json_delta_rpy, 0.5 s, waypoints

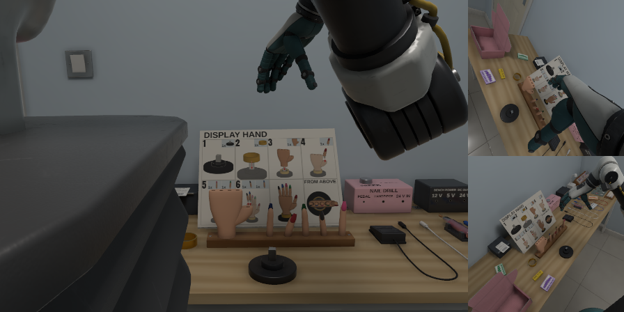R 489 -310 389, 0 0 -100, 87 50 0, 96, tips 15 -27 114, 21 115 119, 4 115 120, -13 116 117, -28 114 95. Base. Camera -190 -188 387, 98 -3 -18, -4 -100 -2

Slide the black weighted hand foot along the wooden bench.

{"arm": {"position": {"x": 12.2, "y": 26.1, "z": -92.6}, "rotation": {"roll": 0.2, "pitch": 0.1, "yaw": 10.0}, "thumb": {"thumb_x": 0.0, "thumb_y": 16.1, "thumb_z": 7.2}, "index": {"index_x": 0.0, "index_y": -7.0, "index_z": 3.0}, "middle": {"middle_x": 0.0, "middle_y": -4.1, "middle_z": 1.6}, "ring": {"ring_x": -0.1, "ring_y": -0.1, "ring_z": 0.1}, "little": {"little_x": 0.0, "little_y": -0.2, "little_z": 0.4}}}
